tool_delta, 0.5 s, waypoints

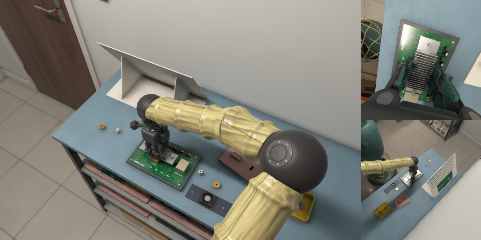R -106 928 583, 1 100 0, 51 0 86, 43. Base. Camera 997, -2 79 61, 100 3 0

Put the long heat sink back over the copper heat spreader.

R500500511500500500494 B500500500
